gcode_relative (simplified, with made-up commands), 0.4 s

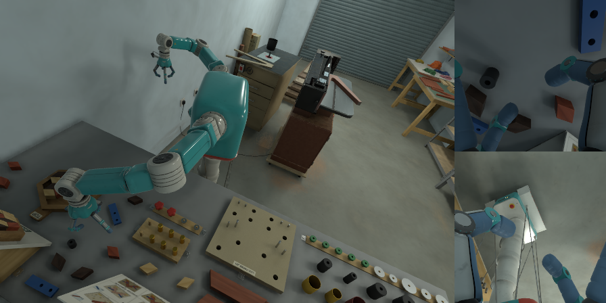R 392 -309 241, 1 0 -100, -93 -37 -1, 40, tips 0 -27 112, 97 0 108, 0 27 111, -96 0 109. L 386 610 88, 0 1 -100, -29 -96 -1, 40, tips 0 27 111, 94 0 111, 0 -27 111, -96 0 108. Base. Camera 0 1001 893, -6 -75 -66, -98 -9 19

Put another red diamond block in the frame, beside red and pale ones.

T1 G91 G1 X-0.4 Y-0.5 Z-0.1
T2 G91 G1 X-85.7 Y49.4 Z-19.9 A0.2 B-0.3 C14.7 S40.0
